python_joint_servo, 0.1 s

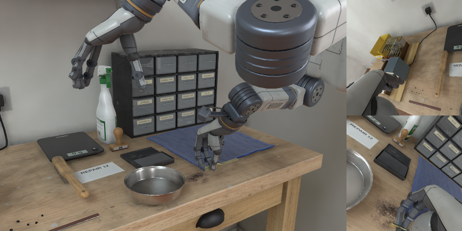R joints 7 8 -52 99 -27 -100 94, 348 -67 51, 0 1 -100, 68 -73 -1, 14, tips 13 29 124, 25 68 126, 6 46 124, -11 43 56, -22 42 51. L joints 56 40 -47 106 41 -89 45, 517 156 301, 0 0 -100, -100 0 0, 96, tips 15 12 123, 21 -106 124, 4 -106 125, -13 -107 122, -28 -104 102. Torso joints 783. Camera 280 721 414, 20 -94 -28, -98 -21 1
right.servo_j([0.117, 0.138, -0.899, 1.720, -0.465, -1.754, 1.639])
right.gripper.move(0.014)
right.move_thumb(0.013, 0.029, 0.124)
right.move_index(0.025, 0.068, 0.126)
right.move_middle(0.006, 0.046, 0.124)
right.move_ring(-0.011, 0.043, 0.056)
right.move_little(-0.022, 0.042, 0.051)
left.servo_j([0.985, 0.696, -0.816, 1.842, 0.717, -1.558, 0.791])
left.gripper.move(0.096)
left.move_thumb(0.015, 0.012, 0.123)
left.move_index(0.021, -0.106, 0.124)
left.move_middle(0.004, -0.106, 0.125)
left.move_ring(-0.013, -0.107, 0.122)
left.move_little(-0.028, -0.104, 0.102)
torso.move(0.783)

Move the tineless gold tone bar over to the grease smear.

right.servo_j([0.111, 0.094, -0.925, 1.668, -0.491, -1.745, 1.669])
right.gripper.move(0.000)
right.move_thumb(0.020, 0.071, 0.104)
right.move_index(0.021, 0.044, 0.117)
right.move_middle(0.004, 0.029, 0.113)
right.move_ring(-0.011, 0.043, 0.055)
left.servo_j([0.976, 0.802, -0.767, 1.851, 0.796, -1.524, 0.725])
